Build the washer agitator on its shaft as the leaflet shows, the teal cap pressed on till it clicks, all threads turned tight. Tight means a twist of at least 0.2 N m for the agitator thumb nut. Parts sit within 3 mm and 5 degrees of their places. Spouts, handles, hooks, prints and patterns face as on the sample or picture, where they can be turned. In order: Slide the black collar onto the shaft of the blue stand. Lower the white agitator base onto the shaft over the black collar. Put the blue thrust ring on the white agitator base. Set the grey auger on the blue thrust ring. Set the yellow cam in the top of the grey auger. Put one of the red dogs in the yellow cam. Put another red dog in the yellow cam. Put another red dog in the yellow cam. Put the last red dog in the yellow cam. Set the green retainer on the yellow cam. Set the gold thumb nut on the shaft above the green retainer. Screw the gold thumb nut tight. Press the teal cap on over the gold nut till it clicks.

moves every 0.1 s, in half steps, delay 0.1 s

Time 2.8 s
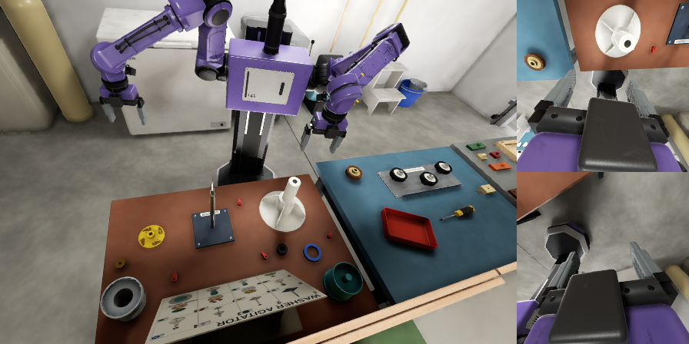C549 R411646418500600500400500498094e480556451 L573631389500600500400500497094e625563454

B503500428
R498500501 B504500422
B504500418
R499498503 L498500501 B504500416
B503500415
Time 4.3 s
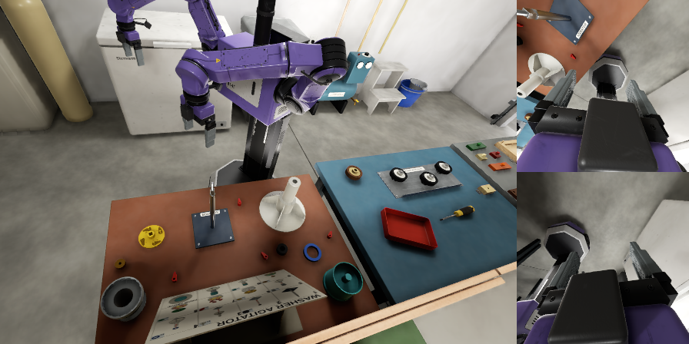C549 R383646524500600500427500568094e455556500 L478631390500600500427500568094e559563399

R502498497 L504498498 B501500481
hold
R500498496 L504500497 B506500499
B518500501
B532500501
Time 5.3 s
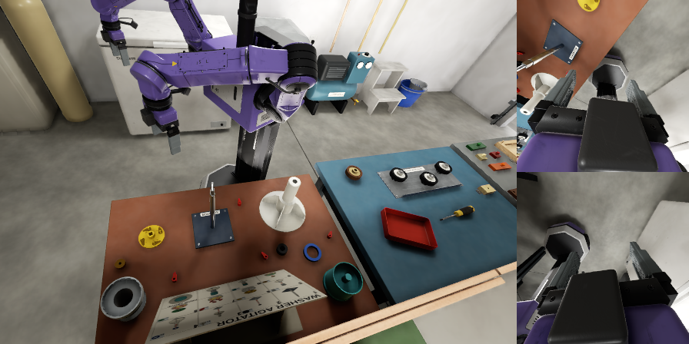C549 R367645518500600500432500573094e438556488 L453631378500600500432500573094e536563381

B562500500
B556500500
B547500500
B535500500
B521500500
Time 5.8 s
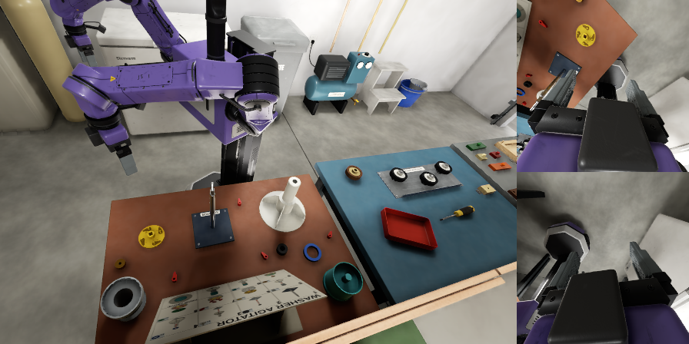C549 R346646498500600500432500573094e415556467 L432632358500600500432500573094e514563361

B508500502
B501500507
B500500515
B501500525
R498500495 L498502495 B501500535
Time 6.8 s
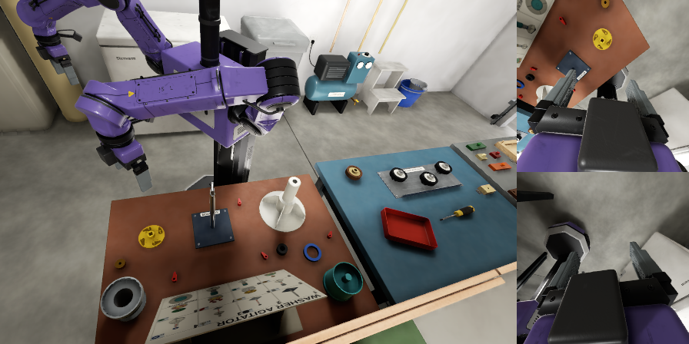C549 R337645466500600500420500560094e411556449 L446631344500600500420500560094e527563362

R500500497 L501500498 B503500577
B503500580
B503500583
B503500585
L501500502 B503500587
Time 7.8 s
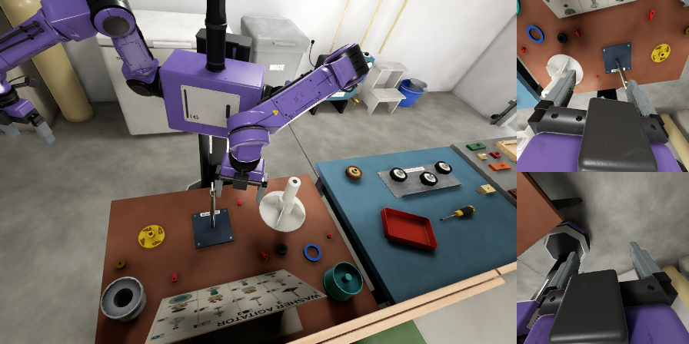C549 R357645379500600500400500506094e428556406 L516631337500600500400500506094e573563397

B503500570
B503500563
B502500556
R498502500 L498500498 B502500548
B502500540
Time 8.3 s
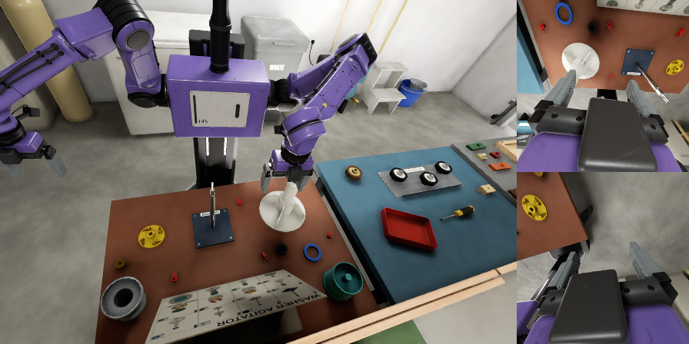C549 R379645349500600500402500482094e442556393 L544631347500600500402500482094e585563419

R498500504 B501500531
R498500502 B501500522
B501500512
R496500502 L496500498
L498500498
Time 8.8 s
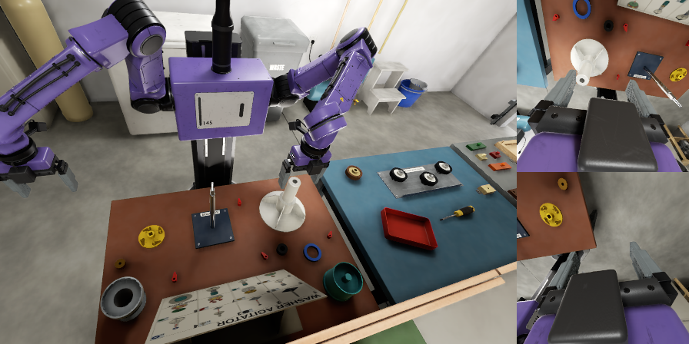C549 R391645338500600500404500472094e449556388 L555631353500600500404500472094e588563429

hold
hold
hold
L500500500
hold
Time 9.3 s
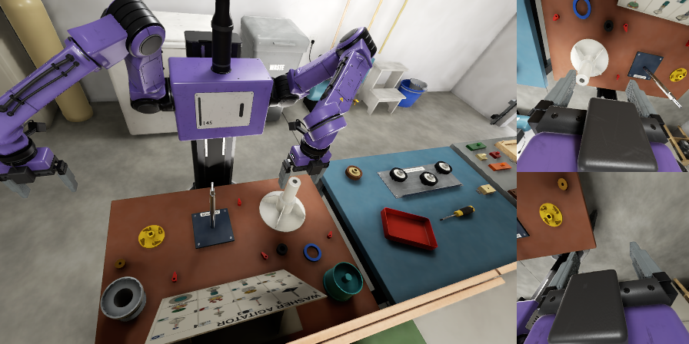C549 R390646338500600500404500472094e449556388 L554631352500600500404500472094e588563428

hold
L500500500 E504507
E516529
E532558
E543578
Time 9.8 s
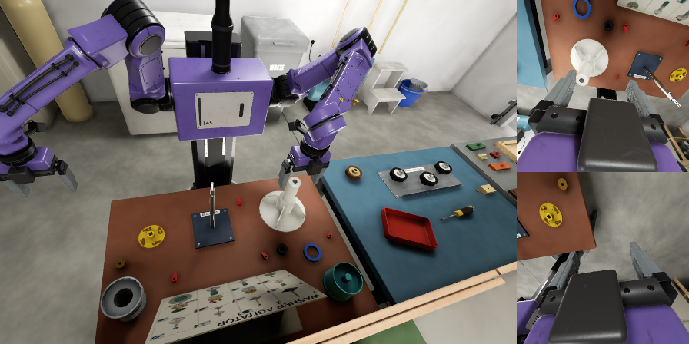C549 R390646338500600500404500472094e449556388 L554631352500600500404500472094e588563428

E543577
E530554
hold
hold
hold
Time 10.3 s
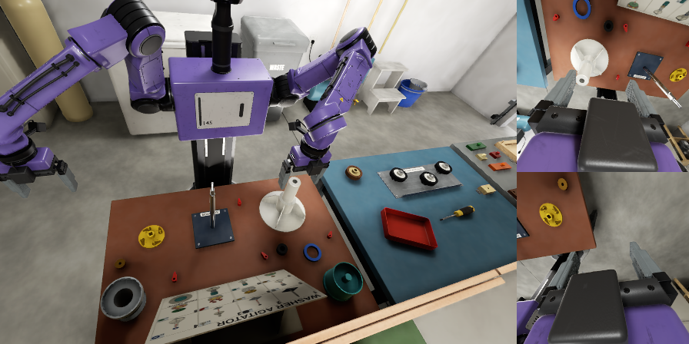C549 R390646338500600500404500472094e449556388 L554631352500600500404500472094e588563428

hold
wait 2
L501512496496508501467
L502528490491516504500
L504546484486528505500
L505560479482536506500
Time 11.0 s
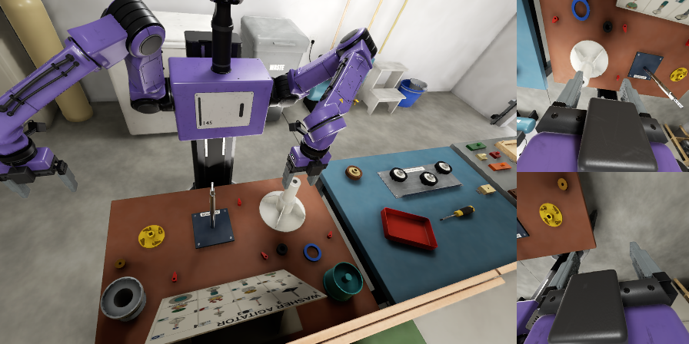C549 R390646338500600500404500472094e449556388 L554632352500600499404499473070e589564428

L504568474480542507500
L504572474479544509500e553554492
L504572474477544509500e555558493
L504572474477544509500e553562494
L504572474477544509500
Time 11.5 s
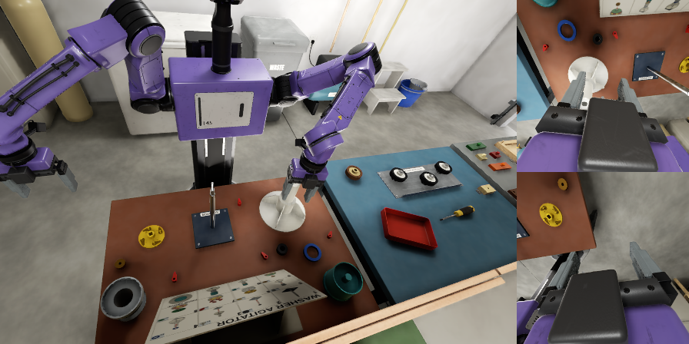C549 R390646338500600500404500472094e449556388 L555645347492599487400492501061e598572427

L504572476477544509500
L504572476477544509500
L504572476477544509500
L504572476477544509500
L504572476477544509500
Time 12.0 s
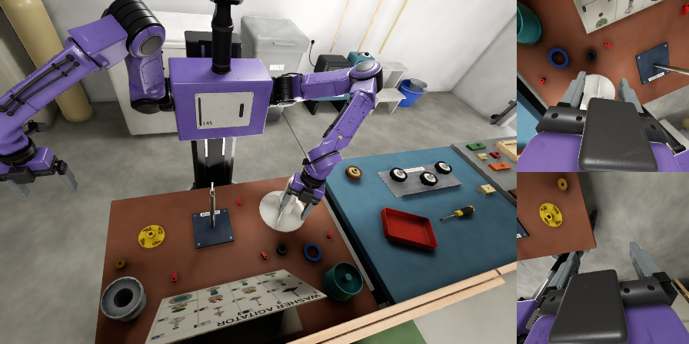C549 R390646338500600500404500472094e449556388 L556660342481595476406489532061e606584426

L502572476477544509500
L502572476477544509500e528572494
L501572478477544509500e525578492
L503570478477544509500
L503570478477544509500
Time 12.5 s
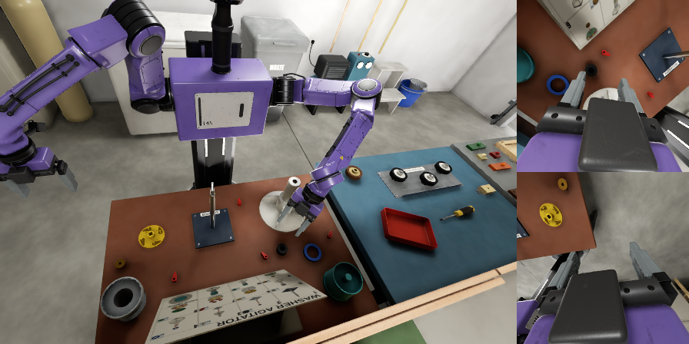C549 R390645338500600500404500472094e449556388 L556672338469590471419490557061e612598424

L505570479477544509500
L503574478478542507500
L502576482478540507500
L503572486485530505500
L502562492489518504500
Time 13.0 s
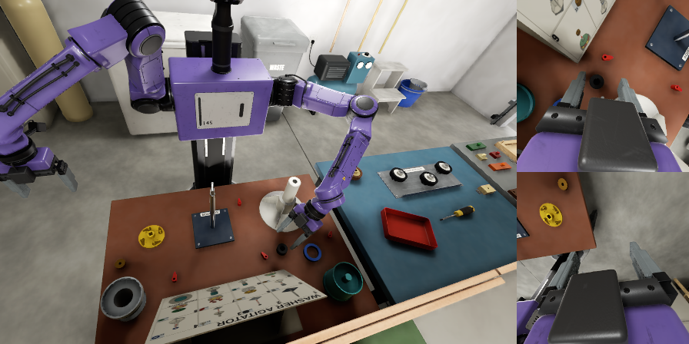C549 R390646338500600500404500472094e449556388 L557686334455584470440496580061e614612422

L501544496
hold
hold
L500504500
hold
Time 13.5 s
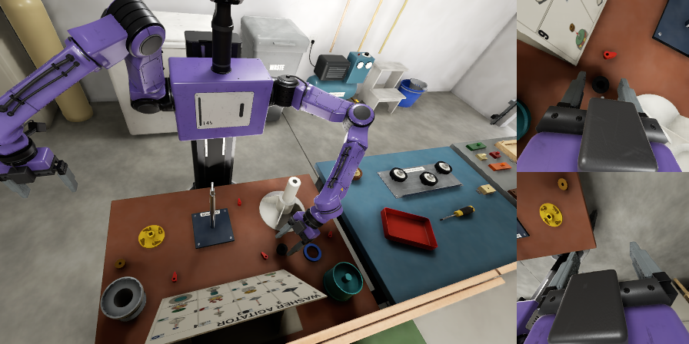C549 R390646338500600500404500472094e449556388 L557696332450581470448500586061e614617420

hold
hold
hold
L502518500
L504538501500502500500
L503552503
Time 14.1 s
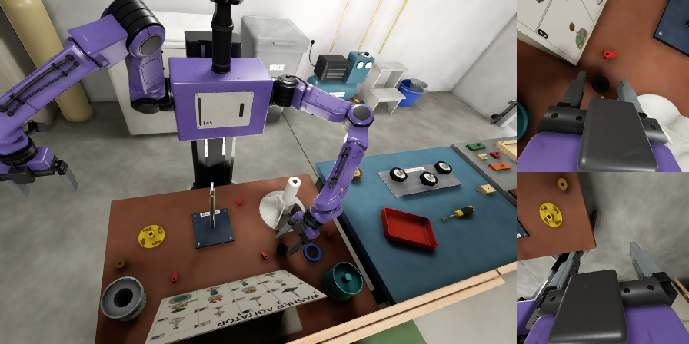C549 R390646338500600500404500472094e449556388 L557697332450581470448500586061e613618420

L502554500
L500540502
L500522500
hold
hold
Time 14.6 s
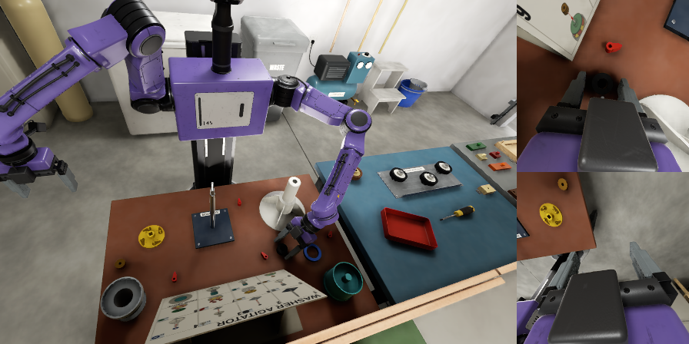C549 R390646338500600500404500472094e449556388 L558706333449581470449500586061e612622418

hold
L500500500500500500460
L500500500500500500460
L500500500500500500460
L500500500500500500490
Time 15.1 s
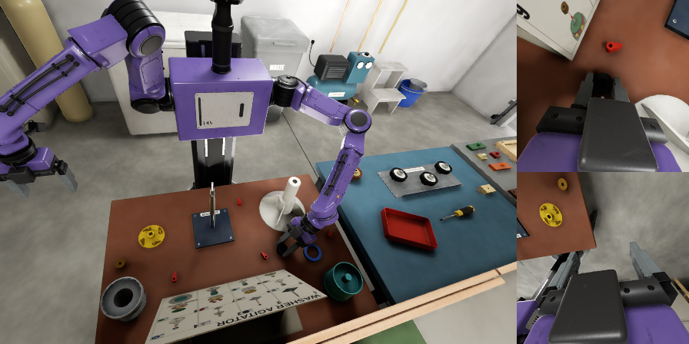C549 R390646338500600500404500472094e449556388 L558706333450581470449500586035e612622418

L500500500500500500490
L500500500500500500490
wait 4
L501474502e506494510
L502444509500498500500e515480524
L507408522500494500500
L513386540500490500500
L518374556500486500500
L520370564500484500500
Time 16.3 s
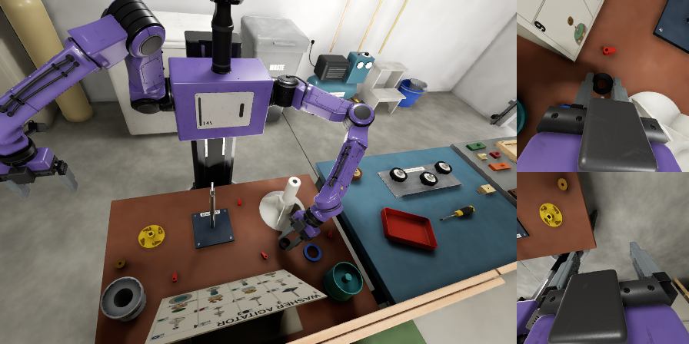C549 R390646338500600500404500472094e449556388 L559695335450581469447500585035e615617424

L519368568500484500500
L514368569502482500500
L499366566502482500500e516478594
L479370561502480500500e509484574
L450378548500478500500
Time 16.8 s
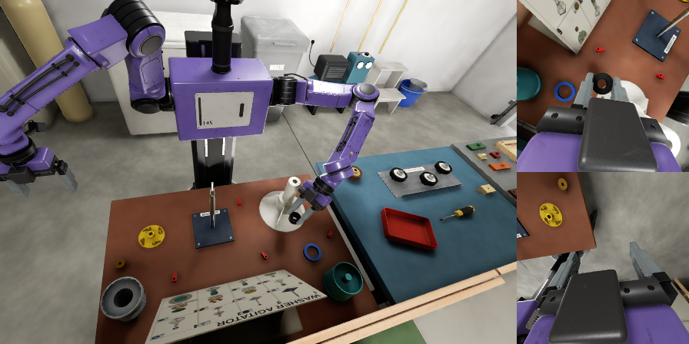C549 R390646338500600500404500472094e449556388 L562669348455581463437501578035e621608443

L422390535500478500500
L394410520500478500500
L375428507502480500500
L363442498500482502500
L360448493500482502500e443408412
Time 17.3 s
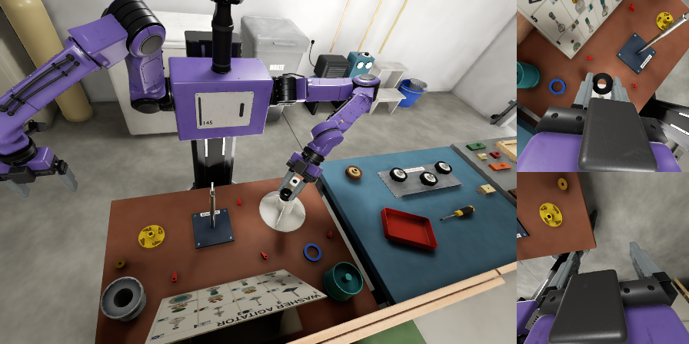C549 R390645338500600500404500472094e449556388 L547649354461581457427500568035e619600445

L358452493500482502500e429406411
L356454492500482502500e414404412
L356454490500484502500e398402418
L356454490500484502500e386404427
L356454490500484502500e376412435
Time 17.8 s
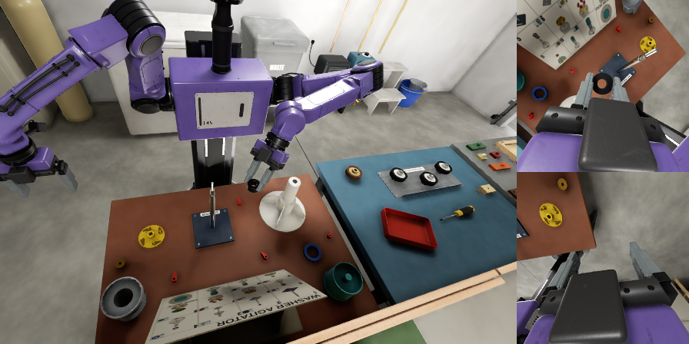C549 R390645338500600500404500472094e449556388 L520639352466581453419500559035e605581428

L362458492500484502500e373424445
L386476493500486502500e391444457
L417496495500490502500e417464468
L451506497e451482480
Le476494490
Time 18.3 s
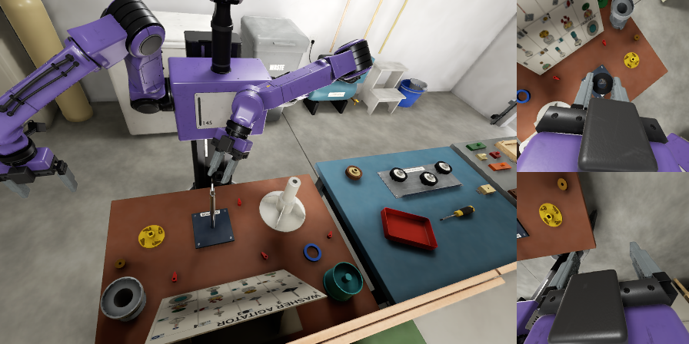C549 R390646338500600500404500472094e449556388 L495633351471581449413500550035e583567417

hold
L500502500
hold
hold
hold
L500516498
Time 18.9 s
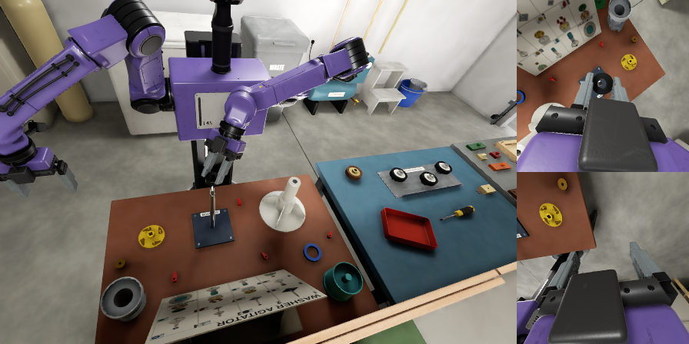C549 R390646338500600500404500472094e449556388 L493634350471581449413500549035e580566416

L499534496
L499550498
L499556498e488508481
L500554500e488508481
L500550500e490508481
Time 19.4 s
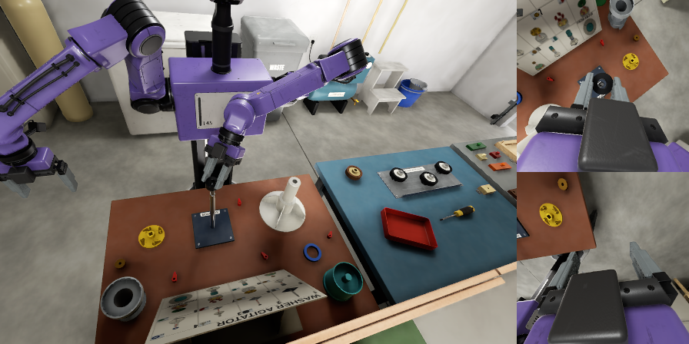C549 R390646338500600500404500472094e449556388 L493639350471581449413500549035e579566414

L502546500e490508483
L500544500e490508483
L500552500e486510480
L500564502e481514475
L500590500e476524463
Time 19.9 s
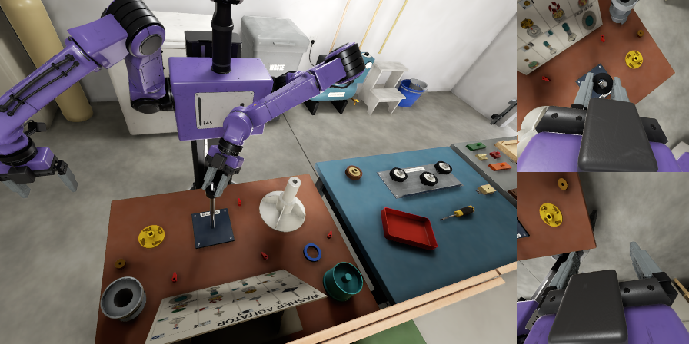C549 R390645338500600500404500472094e449556388 L493649350471581449413500549035e576568410

L500618498e472542446
L500636500e473562432
L500646500e479582425
L500652500e486602423
L500650500e491616428
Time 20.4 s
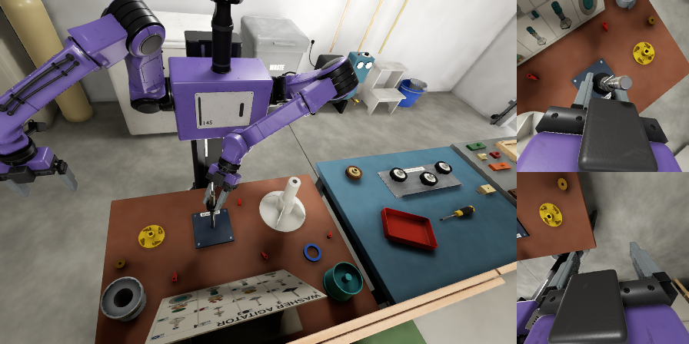C549 R390645338500600500404500472094e449556388 L493668350471581449413500549035e572576400

L500642500
L500628500
L500600500
L498574500
L500544500
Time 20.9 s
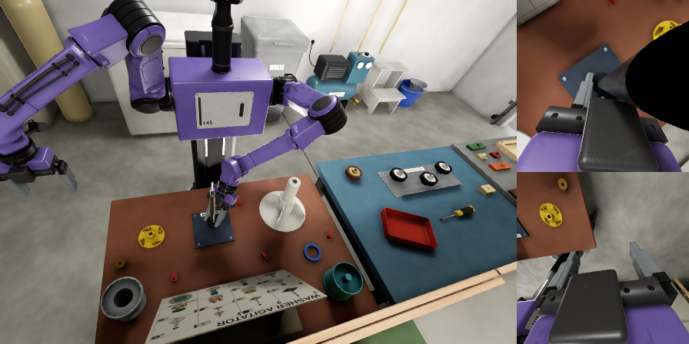C549 R390645338500600500404500472094e449556388 L493696350471581449413500549035e571598389

hold
hold
hold
hold
L500500500500500500518
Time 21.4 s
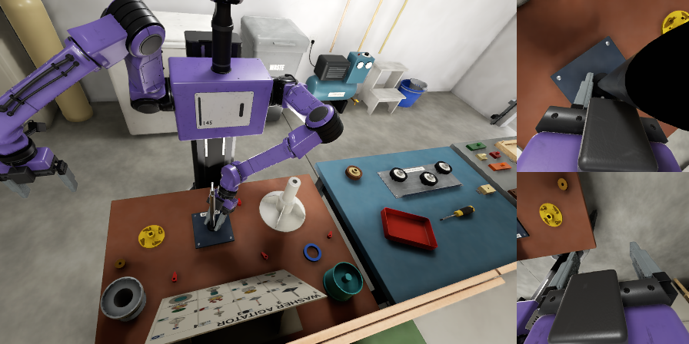C549 R390646338500600500404500472094e449556388 L493703350471581449413500549035e570603387

hold
hold
hold
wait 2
L510484517500500500515
L520468536
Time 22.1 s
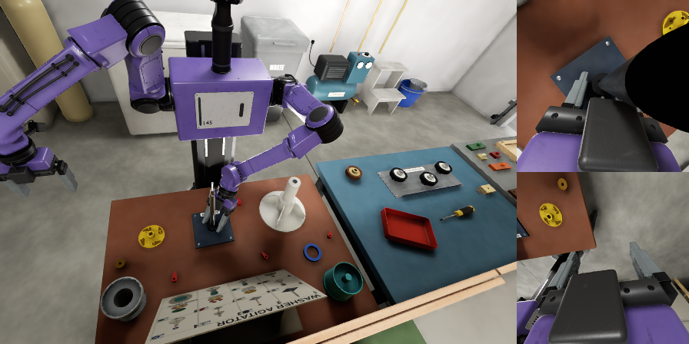C549 R390646338500600500404500472094e449556388 L493703350471581449413500549054e570603387

L535446552502500499500
L550432559505500495500
L566418551512500493500
L580406542519500488500
L589398534524500485500
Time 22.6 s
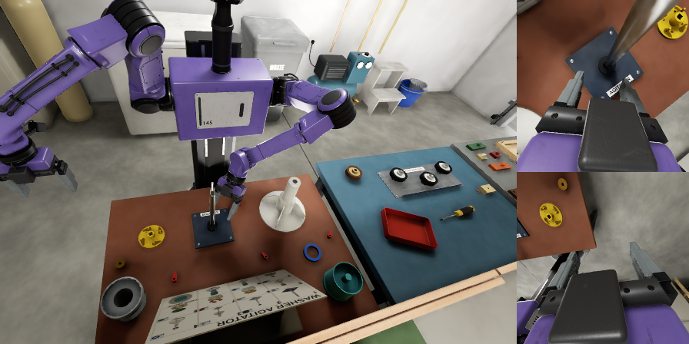C549 R390646338500600500404500472094e449556388 L501692359473583452413500549068e577592393

L592394528527498484500
L593392524527498484500e530392624
L591390524526498486500e560438619
L594394527528500486500e585480609
L600400530530500487500e591502600
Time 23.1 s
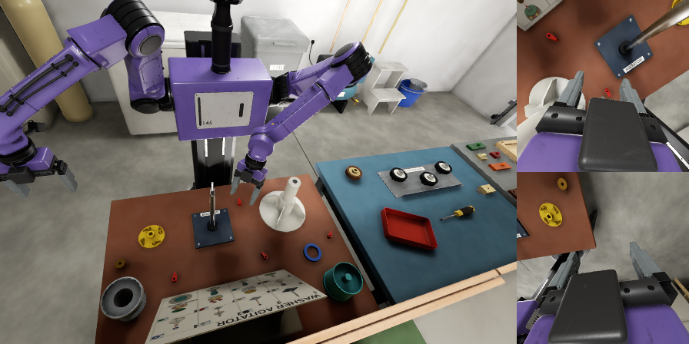C549 R390646338500600500404500472094e449556388 L519672364483592466412502548068e583569415

L609410532532502487500e585514592
L617420534532502485500e572518587
L625432536530502485500e560520582
L629442535530500485500e550520576
L633454536528500484500e539520567
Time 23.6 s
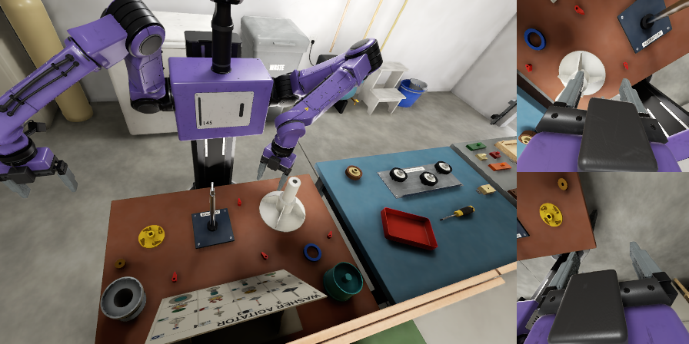C549 R390646338500600500404500472094e449556388 L541655370492598484413500549068e599570433

L628466533528500484500e532518557
L601490526522500487500
L566512516514500491500
L535522508
hold
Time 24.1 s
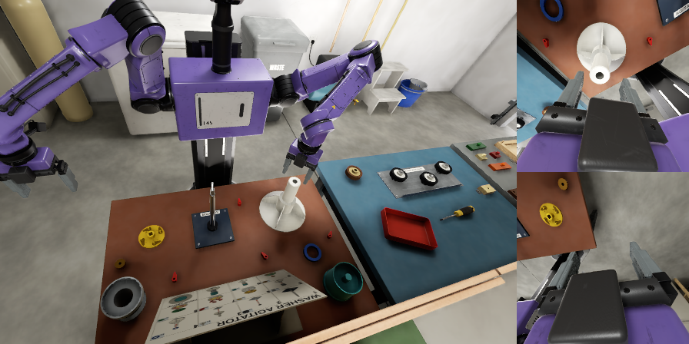C549 R391645338500600500404500472094e449556388 L560651375499600498413500549068e606574444

hold
L502504500
hold
hold
hold
L501514502
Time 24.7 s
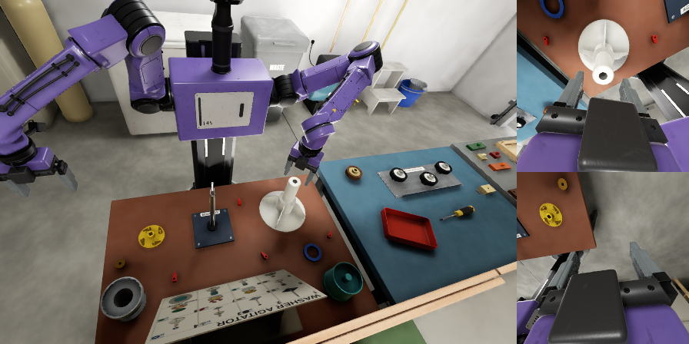C549 R390646338500600500404500472094e449556388 L562654376500600500413500549068e606575443

L501528504
L501540504
L500546502
L500544502
L498540500e506514483
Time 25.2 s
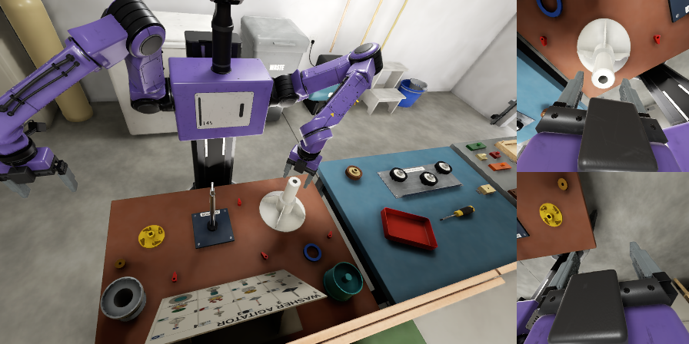C549 R390645338500600500404500472094e449556388 L562659376500600500413500549068e607576442

L500528500
hold
hold
hold
hold
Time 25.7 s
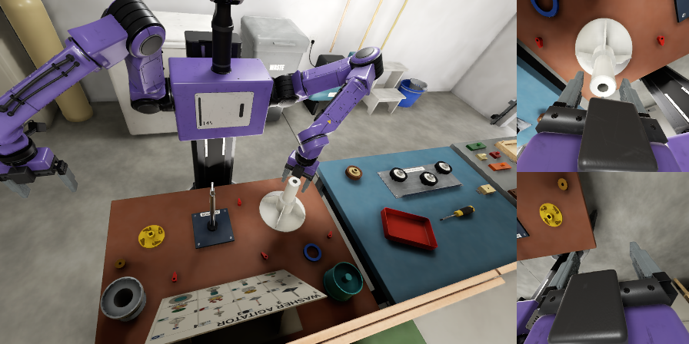C549 R390645338500600500404500472094e449556388 L562664376500600500413500549068e608578440

L498500501502500500460
L500500502502500500460
L500500500500500500460
L500500500500500500490
L500500500500500500490
L500500500500500500490
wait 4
L498474500
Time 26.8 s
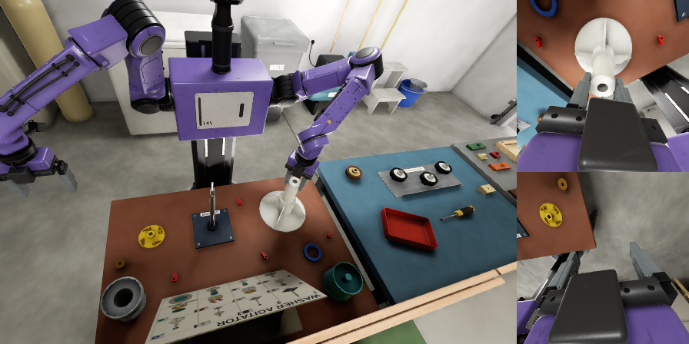C549 R390646338500600500404500472094e449556388 L562664376500600500413500549044e608578440

L492448500
L472414497
L451392497498502500500e467454511
L432376494e458450504
L421374494498504500500e463460493
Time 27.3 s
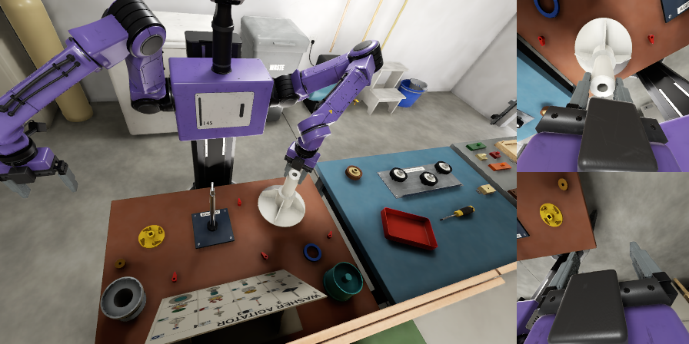C549 R391645338500600500404500472094e449556388 L558652376500600502413499549043e605574441

L415374494496504499500e460464488
L413376494496506499500e463472481
L413378496e455466481
L411378495498504501500e454468477
L411378495498504501500e450468476
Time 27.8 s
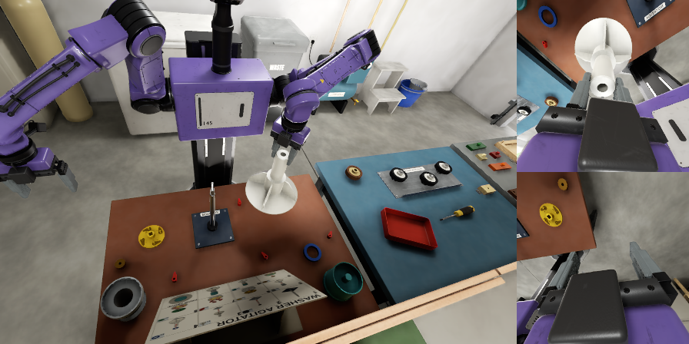C549 R391646338500600500404500472094e449556388 L542629375501600501414500552043e597566439

L411378493498504501500
L413378494496504501500e438466475
L413378494496504501500e434468474
L413378496496506501500e427468476
L413380494e416468480
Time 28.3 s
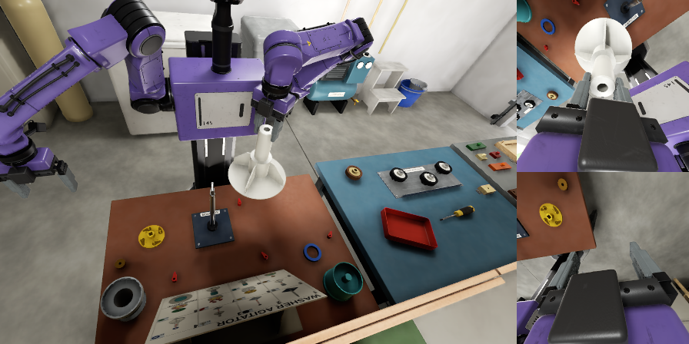C549 R390646338500600500404500472094e449556388 L526605373501600501416500554043e585559433

L407388484498506501500
L403400468
L400430445498506501500
L402462421
L408494404498506501500
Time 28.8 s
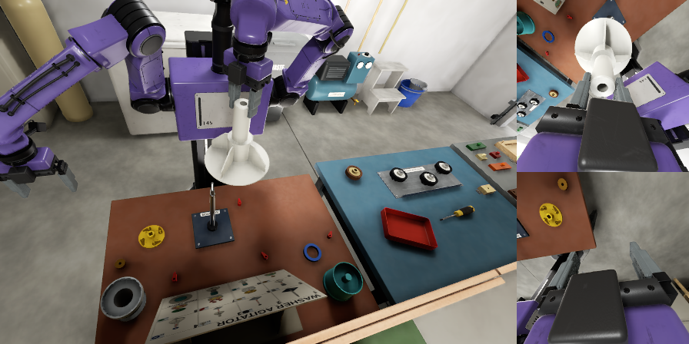C549 R390645338500600500404500472094e449556388 L508586368500600501418500557043e565554428

L417516398
L438530417e421542428
L460536443
L480530471
L495518488
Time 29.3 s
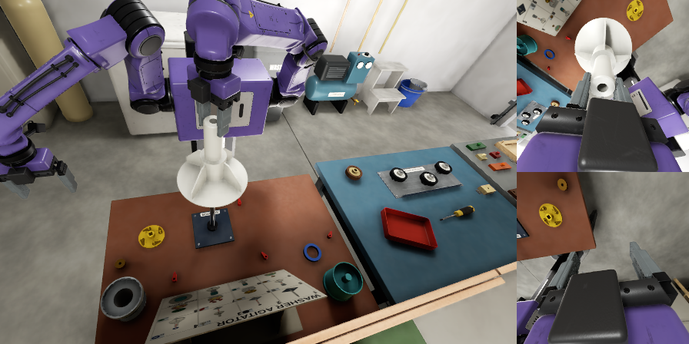C549 R390646338500600500404500472094e449556388 L493590352500600500419500559043e547559414

hold
L502502500
hold
hold
hold
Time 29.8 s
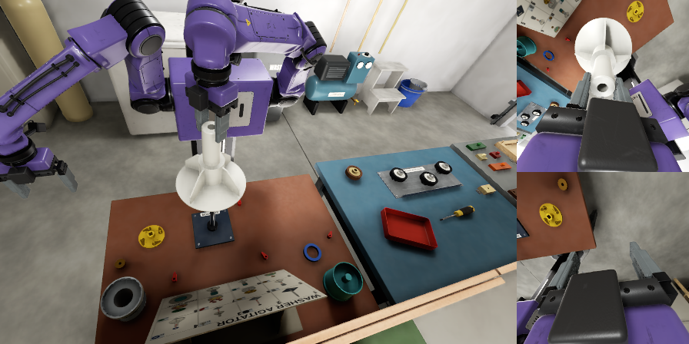C549 R390646338500600500404500472094e449556388 L493592351500600500419500558043e546561412

hold
hold
hold
hold
L501496504
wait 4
L500512500500502500500
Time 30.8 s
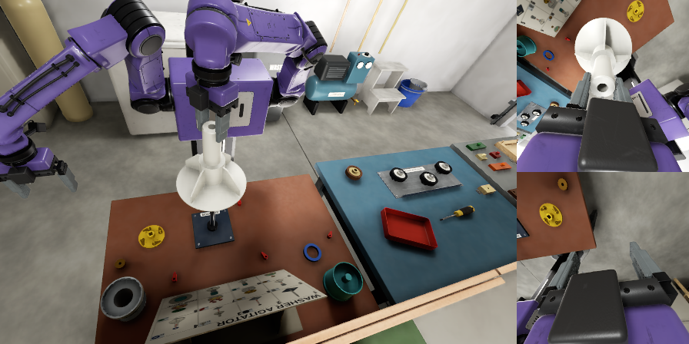C549 R390646338500600500404500472094e449556388 L493592351500600500419500558043e546560412

L500530500
L500546502
L501552502500500498500
L501550502
L501544502
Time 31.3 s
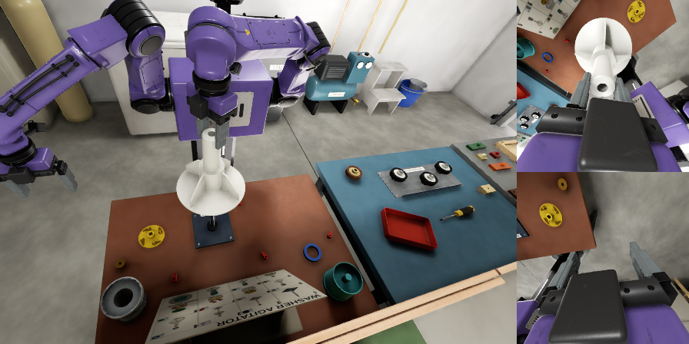C549 R390646338500600500404500472094e449556388 L493598351500600499419500559043e549561412

L501540502
L501540502
L500546502e517508490
L501554502
L500576502
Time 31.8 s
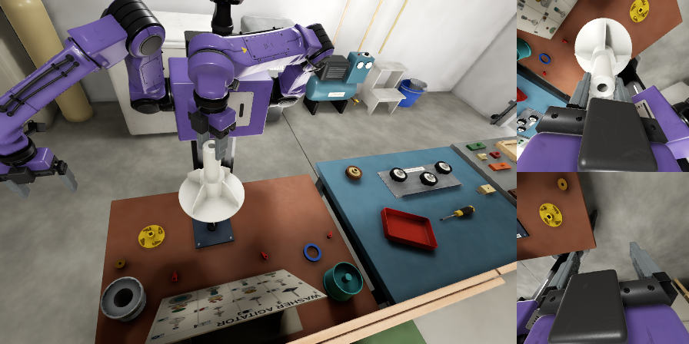C549 R390646338500600500404500472094e449556388 L493608351500600500419501559044e552561411

L501600502
L501620502
L501630502e515526471
L501632502e510532465
L501632502
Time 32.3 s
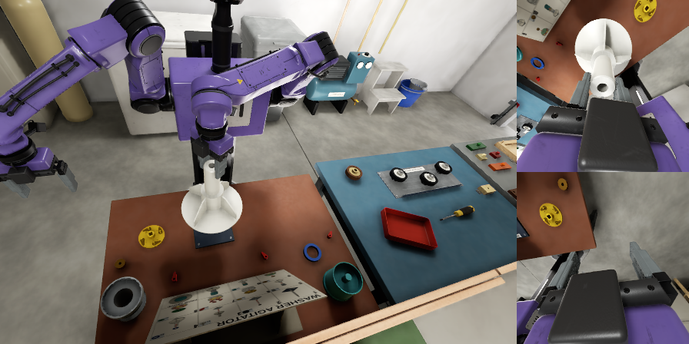C549 R390646338500600500404500472094e449556388 L493627351500600499419501559044e555564407

L501626502
L501614502
L501590502
L501566502
L500536502
